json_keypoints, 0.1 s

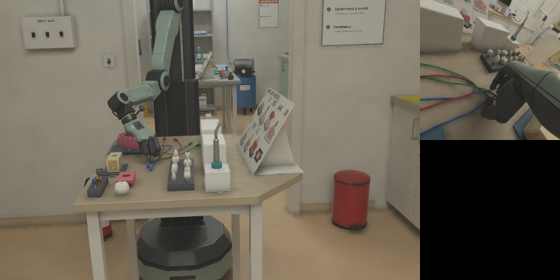R 601 -87 25, -11 14 -98, 77 64 0, 12, tips 22 34 128, 23 78 130, 8 52 90, -13 48 80. Base. Camera 2306 93 550, -96 4 -26, 5 100 -3
{"arm": {"points": [614.1, -104.2, 142.8, 588.4, -97.6, 24.6, 612.8, -77.1, 24.8], "thumb": [22.0, 34.3, 128.5], "index": [23.2, 78.3, 130.2], "middle": [7.9, 52.3, 89.6], "ring": [-13.4, 48.3, 80.2]}, "base": [0.0, 0.0, 0.000]}

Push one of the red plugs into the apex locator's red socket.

{"arm": {"points": [614.0, -104.2, 142.8, 590.1, -96.2, 24.7, 611.0, -78.7, 24.8], "thumb": [21.5, 36.7, 128.4], "index": [23.7, 73.5, 130.2], "middle": [7.9, 52.2, 89.7], "ring": [-13.0, 48.4, 80.3]}}
